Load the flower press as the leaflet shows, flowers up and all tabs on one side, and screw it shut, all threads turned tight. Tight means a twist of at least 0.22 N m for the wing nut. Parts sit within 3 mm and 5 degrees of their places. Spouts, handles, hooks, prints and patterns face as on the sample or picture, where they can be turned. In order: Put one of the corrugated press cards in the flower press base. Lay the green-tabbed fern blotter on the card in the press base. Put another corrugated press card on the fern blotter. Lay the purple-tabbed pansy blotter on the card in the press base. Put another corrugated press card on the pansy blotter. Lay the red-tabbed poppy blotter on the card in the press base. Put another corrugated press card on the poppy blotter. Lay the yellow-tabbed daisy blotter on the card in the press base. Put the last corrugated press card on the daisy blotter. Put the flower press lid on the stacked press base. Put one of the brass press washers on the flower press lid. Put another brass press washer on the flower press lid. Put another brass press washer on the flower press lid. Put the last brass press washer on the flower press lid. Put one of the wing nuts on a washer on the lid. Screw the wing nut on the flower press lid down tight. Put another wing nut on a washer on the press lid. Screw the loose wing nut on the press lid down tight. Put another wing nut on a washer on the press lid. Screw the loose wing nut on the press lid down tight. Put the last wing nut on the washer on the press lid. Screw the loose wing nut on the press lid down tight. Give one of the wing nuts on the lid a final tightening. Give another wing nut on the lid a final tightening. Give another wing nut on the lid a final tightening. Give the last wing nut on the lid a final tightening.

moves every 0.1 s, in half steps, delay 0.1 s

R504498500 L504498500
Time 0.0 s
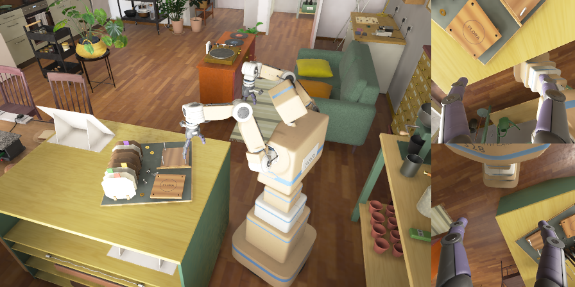C539 R538723603500600500437500422126t500426646i500574647e593690627 L466742537500600500563500578126t500575646i500426647e524681531

R504494500 L504494500
R504486500e484502504 L504484500e491492499
R504472500e482488503 L503470499e489478503
R504460500e490470501 L503458499e488466505
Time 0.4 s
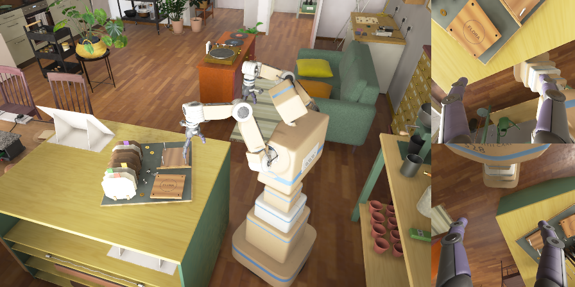C539 R538721603500600500437500422126t500426646i500574647e592690627 L466740537500600500563500578126t500575646i500426647e523680531

R504450500e495462497 L504448500e487460495
R505440499e498458492 L504438500e486458480
R505446499e497460494 L504446500e489458487
R504450500e498460496 L503450499e492458490
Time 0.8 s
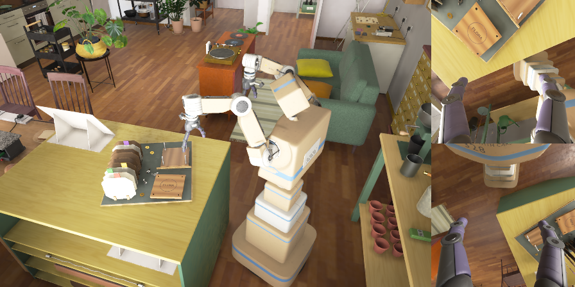C539 R539711603500600500437500422126t500426646i500574647e591682626 L466730537500600500563500578126t500575646i500426647e522672530

R503454502e497460498 L502452501e493458496
R504452500e498458496 L503452502e495456497
R505452499501500503500e499458497 L504454500e496458500
R507452500e499458497 L504454500e496460500
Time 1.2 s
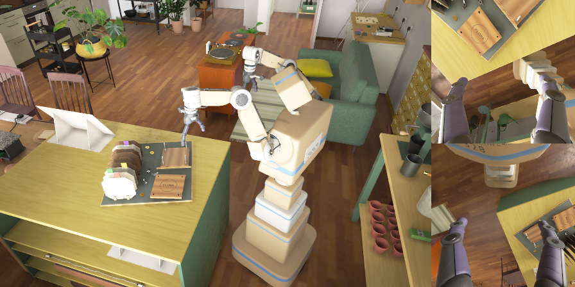C539 R539701603500600500437500422126t500426646i500574647e591673626 L466720537501600500563500578126t500575646i500426647e521663529

R507450500e500456496 L503452499e494458494
R507452500e499458497 L504454500e495458497
R506452497502500501500e498458496 L504452500e495458497
R507454500e498460496 L504454500e496460500
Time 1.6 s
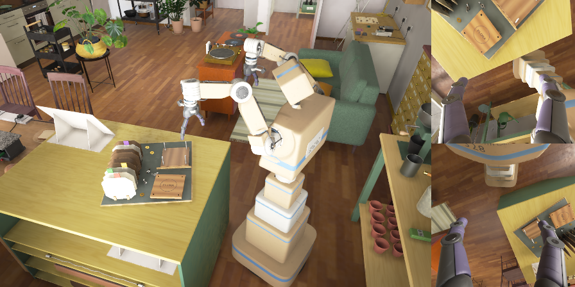C539 R539691602499600500437500422126t500426646i500574647e592663625 L466711537500600500563500578126t500575646i500426647e521653528

R507452500e498458496 L503454499e494458499
R507456500e497460501 L504458500e495460504
R505464499e496460502 L504464500e497462517
R504476500e498470503 L503476502e497472517
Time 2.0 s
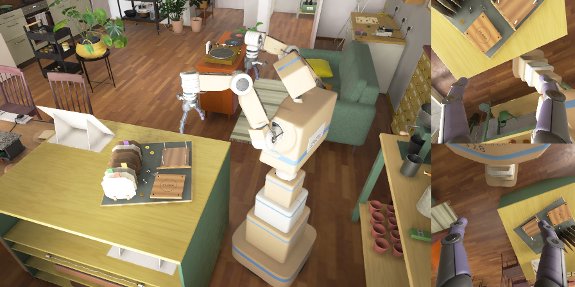C539 R539682602499600501437500422126t500426646i500574647e592654625 L466702537500600500563499578126t500575646i500426647e521645528

Re497488501 Le496490507
hold
hold
hold
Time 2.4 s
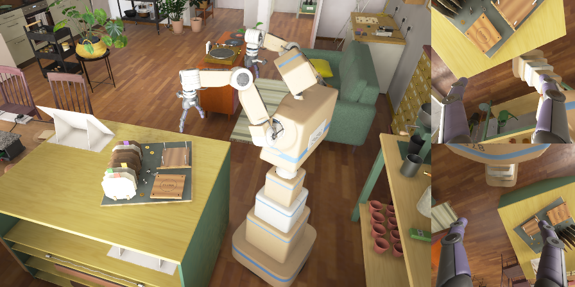C539 R539681602499600501437500422126t500426646i500574647e593650625 L466701537501600500563500578126t500575646i500426647e521641531

L505496499
R508498510497502501500t500508500i500492500
R513502533485510498500t500512500i500488500
R518504559471520494500t500511500i500489500
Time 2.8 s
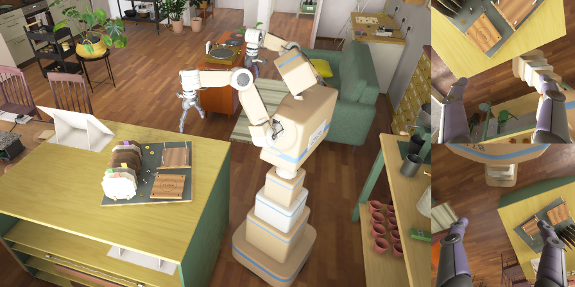C539 R540681603499600500436499423123t500430647i500569647e593650626 L466701537501600500563499578126t500575646i500426647e521641530

R519504578459528490500t500509499i500490499
R515502581454534487500t500506500i500489500
R508500570452536483500t500505500i500489500
R500496551453536482500t500506500i500488500
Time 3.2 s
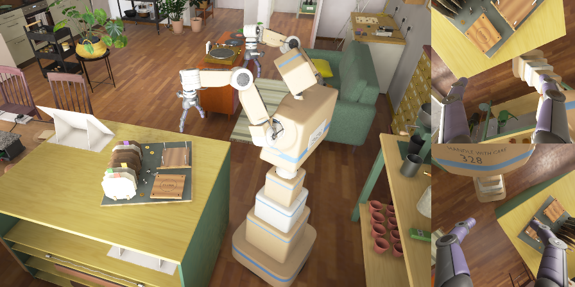C539 R542682618503595470421484441097t500442646i500555647e597650645 L466701537500600500563500578126t500575646i500426647e521641530

R493492535454536480500t500507500i500489500
R488490528454538480500t500508500i500489500
R485490521453538477500t500508500i500488500
R482490519454536475500t500508500i500488500
